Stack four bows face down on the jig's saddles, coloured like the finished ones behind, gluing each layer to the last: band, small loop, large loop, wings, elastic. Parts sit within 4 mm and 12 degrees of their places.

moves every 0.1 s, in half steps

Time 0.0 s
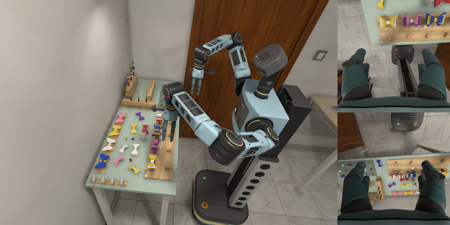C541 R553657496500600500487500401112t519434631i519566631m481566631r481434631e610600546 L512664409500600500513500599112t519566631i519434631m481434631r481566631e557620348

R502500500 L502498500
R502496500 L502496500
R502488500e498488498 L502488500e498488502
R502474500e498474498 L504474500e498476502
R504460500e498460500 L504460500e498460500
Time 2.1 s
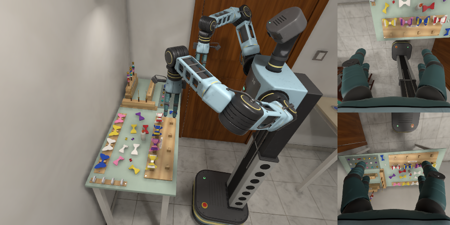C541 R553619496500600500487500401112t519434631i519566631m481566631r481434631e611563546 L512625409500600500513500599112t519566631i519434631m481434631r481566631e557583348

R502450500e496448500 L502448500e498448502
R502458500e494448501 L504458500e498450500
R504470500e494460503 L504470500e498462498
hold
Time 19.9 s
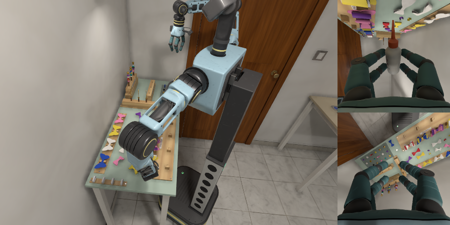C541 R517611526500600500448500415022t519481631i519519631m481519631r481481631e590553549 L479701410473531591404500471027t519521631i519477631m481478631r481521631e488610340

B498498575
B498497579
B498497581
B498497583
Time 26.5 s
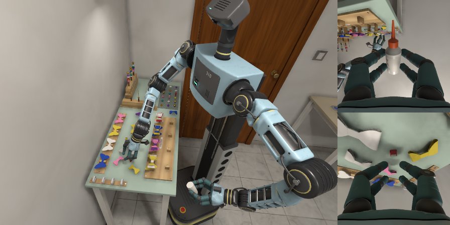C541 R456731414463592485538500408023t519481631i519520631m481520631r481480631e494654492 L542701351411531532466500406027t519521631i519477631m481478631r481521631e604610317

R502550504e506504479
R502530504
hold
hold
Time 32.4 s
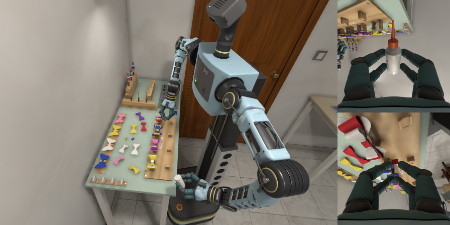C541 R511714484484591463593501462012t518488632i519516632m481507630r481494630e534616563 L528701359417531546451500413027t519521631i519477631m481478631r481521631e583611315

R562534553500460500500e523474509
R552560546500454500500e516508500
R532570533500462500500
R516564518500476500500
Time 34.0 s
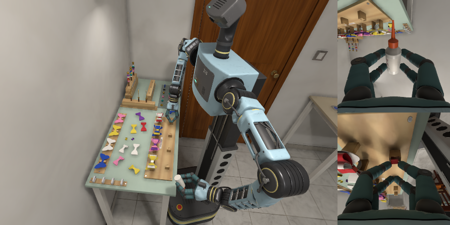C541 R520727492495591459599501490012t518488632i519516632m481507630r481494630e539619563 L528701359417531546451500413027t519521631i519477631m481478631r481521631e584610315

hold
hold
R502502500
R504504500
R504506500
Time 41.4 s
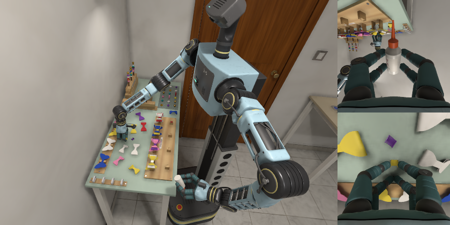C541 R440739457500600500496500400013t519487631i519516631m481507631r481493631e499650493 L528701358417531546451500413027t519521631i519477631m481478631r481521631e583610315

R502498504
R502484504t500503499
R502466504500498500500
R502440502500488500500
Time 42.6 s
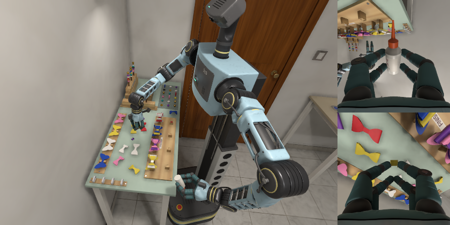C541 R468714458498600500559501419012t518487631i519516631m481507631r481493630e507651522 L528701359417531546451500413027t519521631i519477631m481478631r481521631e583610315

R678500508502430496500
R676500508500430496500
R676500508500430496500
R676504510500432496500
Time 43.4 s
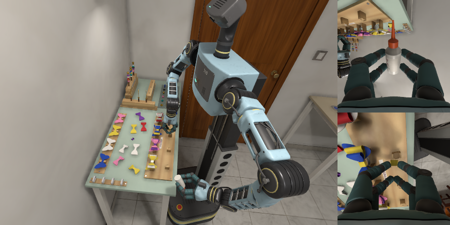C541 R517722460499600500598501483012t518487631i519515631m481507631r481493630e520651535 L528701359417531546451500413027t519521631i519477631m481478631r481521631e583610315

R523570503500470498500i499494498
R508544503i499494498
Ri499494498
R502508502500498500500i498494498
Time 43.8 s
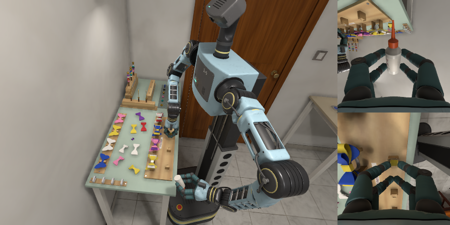C541 R519729460500600500600500491012t518487631i519515631m481507631r481493630e521653533 L528701359417531546451500413027t519521631i519477631m481478631r481521631e583610315

Ri498494498
Ri498494498
Ri498494498
Ri498494498
Ri498494498
R500498500i498494498
Ri498494498
R500500500i498494498
Ri498494498
Ri498494498
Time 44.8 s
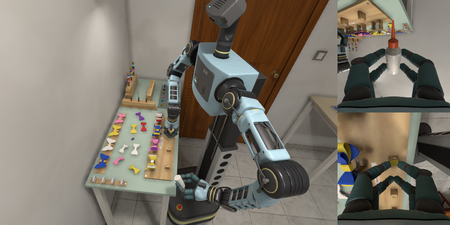C541 R519729460500600501600500492012t518487631i519515631m481507631r481493630e521653533 L528701359417531546451500413027t519521631i519477631m481478631r481521631e583610315

Ri498494498
Ri498494498
R500500502i498494498
R498502502i498494498
R498504502i497494498
Ri497494498
R500506502i497494498
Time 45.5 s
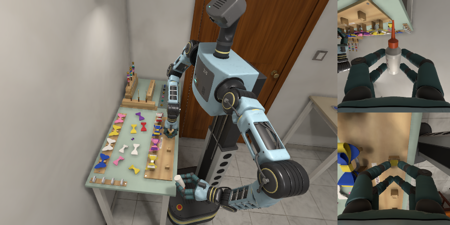C541 R518730460500600501600500492012t518487631i519515631m481507631r481493630e521653533 L528701359417531546451500413027t519521631i519477631m481478631r481521631e583610315

R500506502i497494498
R502506502i497494498
Ri497494498
Ri497494498
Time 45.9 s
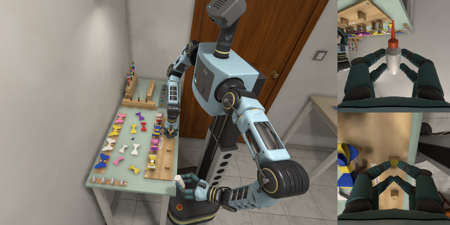C541 R518730460500600501600500492012t518487631i519515631m481507631r481493630e521653533 L528701359417531546451500413027t519521631i519477631m481478631r481521631e583610315

Ri497495499
Ri497495499
Ri497495499
Ri498496499m500498499r500502499
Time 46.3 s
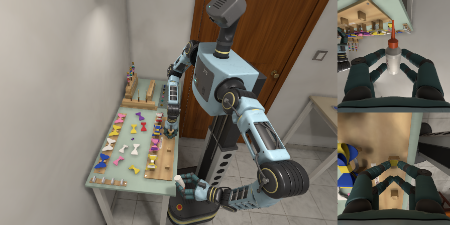C541 R518730460500600501600500492012t518487631i519515631m481507631r481493630e521653533 L528701359417531546451500413027t519521631i519477631m481478631r481521631e583610315

Rt500501500i499499500m500499500r500501500
Rt500499500i500501500m500501500r500499500
Rt500497500i500503500m500503500r500497500
Rt500495500i500505500m500505500r500495500
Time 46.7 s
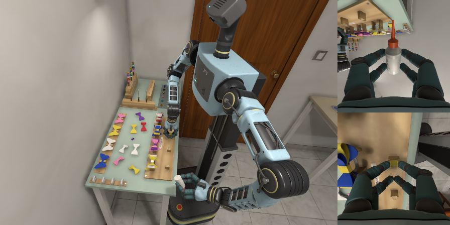C541 R518731460500600501600500492016t518485631i519517632m481508631r481492631e521653533 L528701359417531546451500413027t519521631i519477631m481478631r481521631e583610315

Rt500492499i500507499m500511500r500489500
R500500502t500495499
Rt500499500i500500499
R500498502i500498500m500504500r500496500
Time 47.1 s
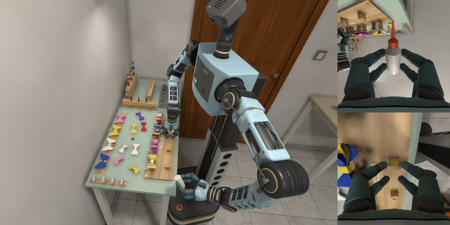C541 R518731460500600501600500492026t518479631i519522631m481518631r481482631e521653533 L528701359417531546451500413027t519521631i519477631m481478631r481521631e583610315

R500484502
R500466502498494500500
R501444506498480500500
R500430516500462500500
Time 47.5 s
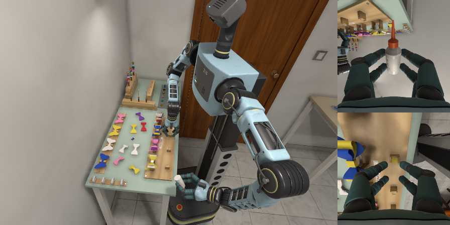C541 R518725460500600500600500498023t518480631i519520631m481519631r481481631e520652534 L528701359417531546451500413027t519521631i519477631m481478631r481521631e583610315

R496432553500442500500
R488446594500428500500
R483466633500422500500
R479484653500418500500
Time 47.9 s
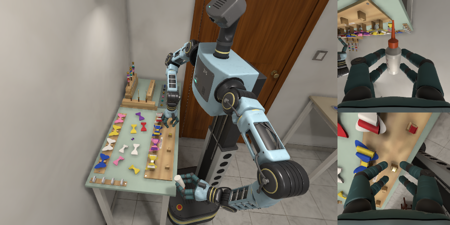C541 R516716475500600500593500536023t518480631i519520631m481520631r481481631e517640545 L528701358417531546451500413027t519521631i519477631m481478631r481521631e583611315

R478494663502418500500
R476498666502418500500
R477498668502418500500
R476500666500418500500
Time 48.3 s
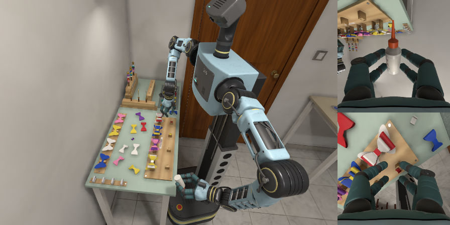C541 R512716502500600500567500574023t518480631i519520631m481520631r481481631e522617560 L528701359417531546451500413027t519521631i519477631m481478631r481521631e583611315

R476506664500418500500
R479520653500418502500
R483546617500420502500
R490570574500426502500
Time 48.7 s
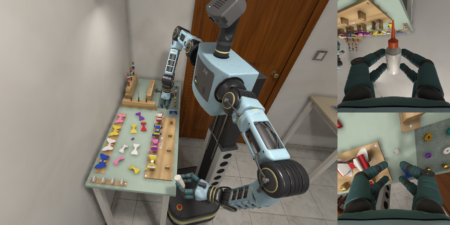C541 R509719523500600499533501594023t518480631i519520631m481520631r481481631e527602564 L528701359417531546451500413027t519521631i519477631m481478631r481521631e583610315

R496576535500444500500
R499566512502466500500
R500542502
hold
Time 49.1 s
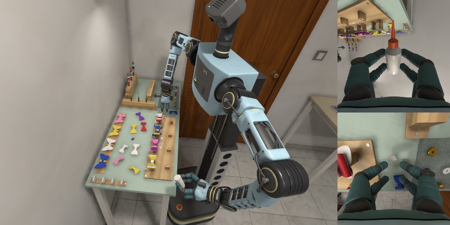C541 R508731527500600500508500600023t518480631i519520631m481520631r481481631e525610562 L528701359417531546451500413027t519521631i519477631m481478631r481521631e583610315

R502506500
hold
hold
R500484500500494500500
R500466502500488500500
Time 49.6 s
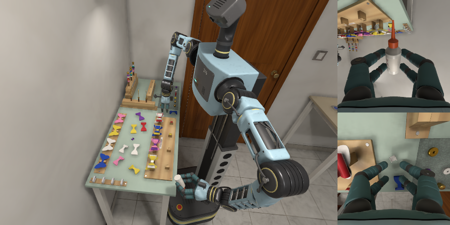C541 R508731527500600500508500600023t518480631i519520631m481520631r481481631e525610562 L528701359417531546451500413027t519521631i519477631m481478631r481521631e583610315

R501448506500472500500
R501450510500460500500
R501496510500452500500
R501548508500452500500
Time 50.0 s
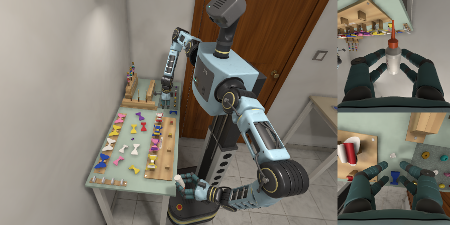C541 R508724528500600500489500599023t518480631i519520631m481520631r481481631e527604563 L528701359417531546451500413027t519521631i519477631m481478631r481521631e583610315

R502578504500458500500
R500578502500468500500
R500562502500480500500
R500544500
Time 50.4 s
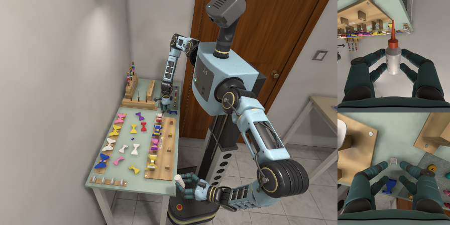C541 R508736529500600500469500595023t518480631i519520631m481520631r481481631e525614561 L528701359417531546451500413027t519521631i519477631m481478631r481521631e583610315

R502526500500496502500
hold
hold
hold
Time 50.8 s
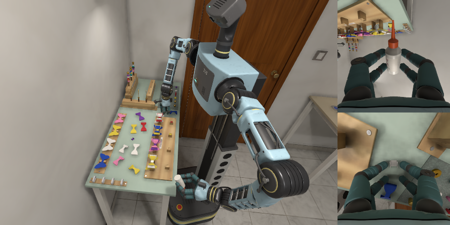C541 R508739529500600500467500594023t518481631i519520631m481520631r481481631e524617560 L528701359417531546451500413027t519521631i519477631m481478631r481521631e583610315

hold
Rt500505500i500495500m500496500r500504500
hold
Rt500505500m500496500r500504500
Rt500505500i500495500m500496500r500504500
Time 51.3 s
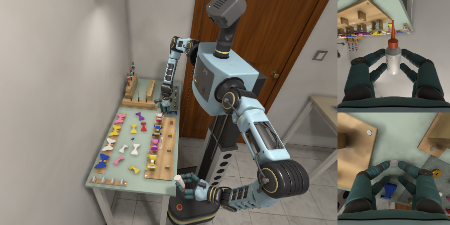C541 R508739529500600500467500594016t518484631i519516631m481517631r481483631e524617560 L528701359417531546451500413027t519521631i519477631m481478631r481521631e583610315

Rt500505500i500495500m500496500r500504500
Rt500501500i500500499m500496500r500504500
Rt500500499i500500499m500496500r500504500
Rm500496500r500504500
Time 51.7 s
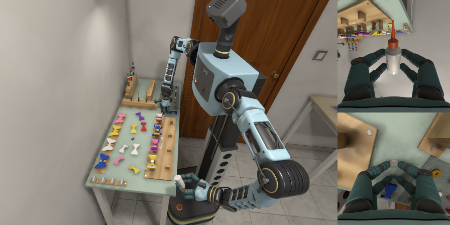C541 R508739529499600500467500594014t518485631i519516631m481512631r481488631e524617561 L528701359417531546451500413027t519521631i519477631m481478631r481521631e583610315

Rm500496500r500504500
Ri500500501m500496500r500504500
Rt500499500m500496500r500504500
Rm500496500r500504500
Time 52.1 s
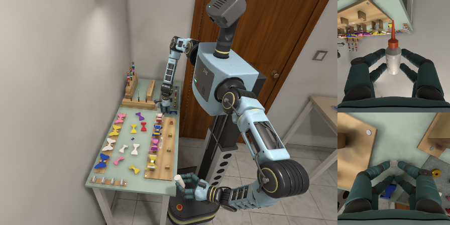C541 R508739529500600500467500594015t518485631i519516631m481508631r481492631e524617560 L528701359417531546451500413027t519521631i519477631m481478631r481521631e583610315

Ri500499500r500502500
Rt500504499i500494498m500496498r500504498
R502494500
R502478500
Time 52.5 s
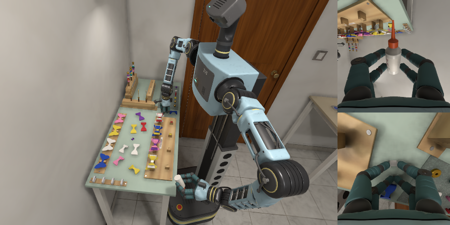C541 R508739529500600500467500594013t518486631i519515631m481507631r481494631e524617561 L528701359417531546451500413027t519521631i519477631m481478631r481521631e583610315

R500456502
R500436502
R500418502
R502400500
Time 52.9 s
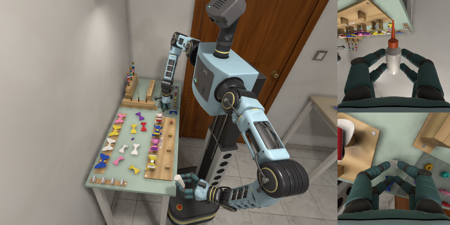C541 R508730529499600500467500594013t518486631i519515631m481507630r481494630e526609563 L528701359417531546451500413027t519521631i519477631m481478631r481521631e583610315

R502398500
R502414500e523426507
R502440500e521450504
R502468500
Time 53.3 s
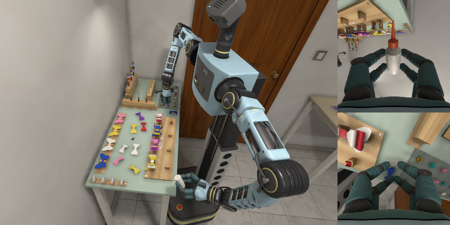C541 R508716529499600500467499594013t518486631i519515631m481507630r481494630e529596564 L528701359417531546451500413027t519521631i519477631m481478631r481521631e583610315

hold
hold
hold
B500500501
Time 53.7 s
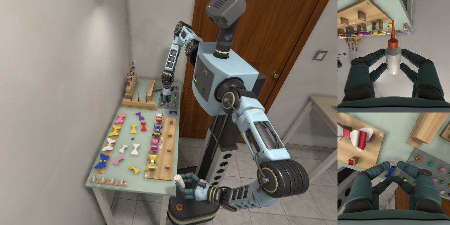C541 R508714529500600500467500595013t518486631i519515631m481507630r481494630e530595564 L528701359417531546451500413027t519521631i519477631m481478631r481521631e583610315

B500500509
B500500525
B501500542
B501501556
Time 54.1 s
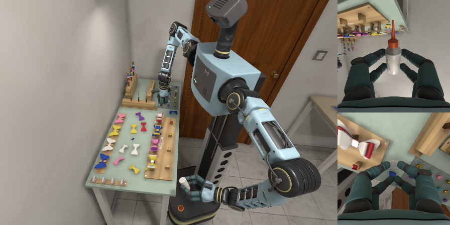C541 R501714523500600500459500591013t518486631i519515631m481507630r481494630e522595561 L536701355413531539459500409027t519521631i519477631m481478631r481521631e592610316

B501501564
B500500567
B501500564
B501500556
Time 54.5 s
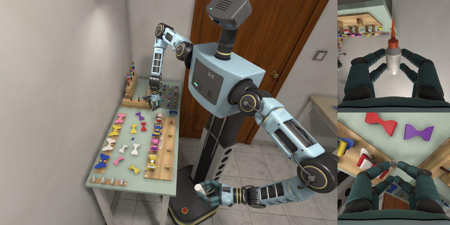C541 R487714507500600500442500582013t518486631i519515631m481507630r481494630e500595549 L553701349407531521477500403027t519521631i519477631m481478631r481521631e616610322

B501501543
R500500500 B500500527
hold
hold
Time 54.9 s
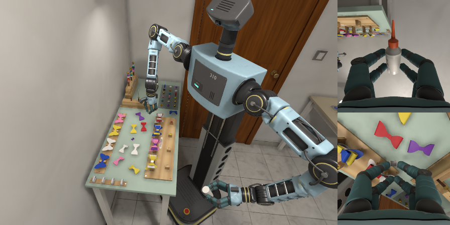C541 R483714501500600500437500578013t518486631i519515631m481507630r481494630e491595541 L559701348406531515484500401027t519521631i519477631m481478631r481521631e626610326

hold
hold
hold
R506500483500510500500
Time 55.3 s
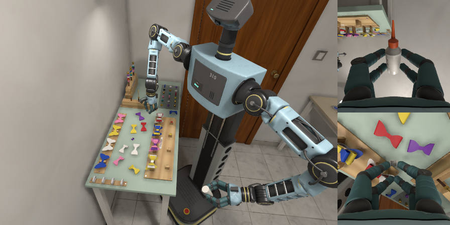C541 R483714501500600500437500578013t518486631i519515631m481507630r481494630e491595542 L559701348406531515484500401027t519521631i519477631m481478631r481521631e626610326

R512500464500520500500
R521500433500538500500
R528500408500554500500
R537500379500570500500
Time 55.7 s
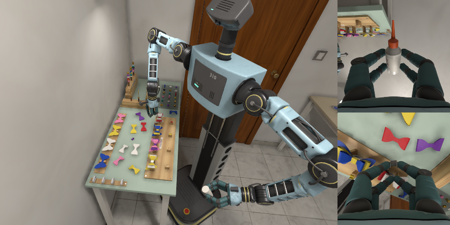C541 R486714490500600500456500590013t518486631i519515631m481507630r481494630e489600540 L559701348406531515484500401027t519521631i519477631m481478631r481521631e626610326

R543498360500582500500
R547498348500588500500
R547498344498592500500
R549498344498592502500
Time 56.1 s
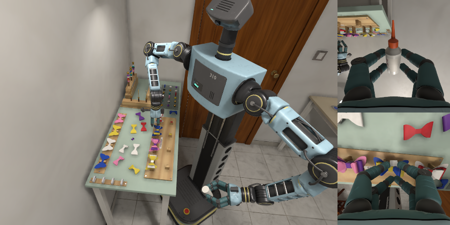C541 R493714466500600500503500600013t518486631i519515631m481507630r481494630e483619532 L559701348406531515484500401027t519521631i519477631m481478631r481521631e626610326

R549498344498592502500
R549498344498592500500e494628380
R549498344498592500500
R549498344498592500500
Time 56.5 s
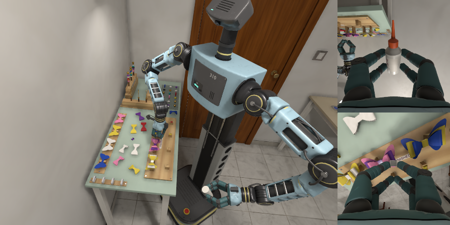C541 R501715440499600500553500585013t518486631i519515631m481507630r481494630e482640514 L559701348406531515484500401027t519521631i519477631m481478631r481521631e626610326

R551498343498592500500
R551498343498592500500
R551500345498592500500e549566349
R550506351498590500500e537538349
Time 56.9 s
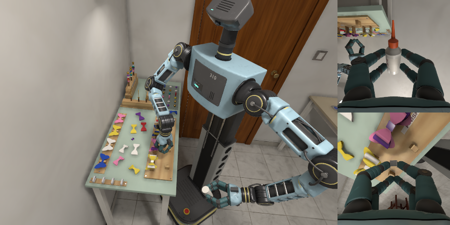C541 R509715414500600501588500548013t518486631i519515631m481507630r481494630e489655491 L559701347406531515484500401027t519521631i519477631m481478631r481521631e626610326

R543520364498588500500e524512358
R531546402498584500500e520502395
R518568442496576500500e527506439
R507572477496556500500e519506470
